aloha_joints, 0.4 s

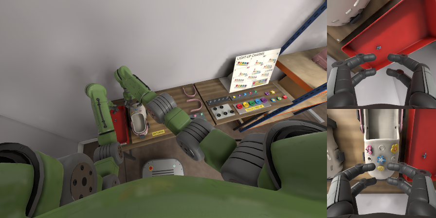R joints -37 49 22 19 143 120 76, 527 161 115, -14 -3 -99, -19 98 0, 22, tips 18 -19 130, 18 19 131, -18 19 131, -18 -19 131. L joints 14 -12 52 74 52 -149 19, 464 329 111, -1 14 -99, -91 41 6, 22, tips 19 19 131, 18 -19 131, -18 -19 130, -18 19 130. Torso joints 758. Base. Head -5 60. Camera 100 -4 778, 50 -4 -87, -9 -100 0
[0.246, -0.204, 0.913, 1.298, 0.916, -2.598, 0.335, 0.18, 0.019, 0.019, 0.131, 0.018, -0.019, 0.131, -0.018, -0.019, 0.130, -0.018, 0.019, 0.130, -0.651, 0.859, 0.379, 0.327, 2.490, 2.090, 1.318, 0.17, 0.018, -0.019, 0.130, 0.018, 0.019, 0.131, -0.018, 0.019, 0.131, -0.018, -0.019, 0.131, 0.758, 0.000, 0.000, 0.000, -0.086, 1.047]

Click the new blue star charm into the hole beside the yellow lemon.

[0.246, -0.205, 0.912, 1.299, 0.915, -2.597, 0.335, 0.18, 0.019, 0.019, 0.131, 0.018, -0.020, 0.131, -0.018, -0.018, 0.130, -0.018, 0.018, 0.130, -0.650, 0.781, 0.454, 0.359, 2.501, 2.089, 1.234, 0.17, 0.018, -0.019, 0.130, 0.018, 0.019, 0.130, -0.018, 0.018, 0.130, -0.018, -0.019, 0.131, 0.758, 0.000, 0.000, 0.000, -0.083, 1.046]
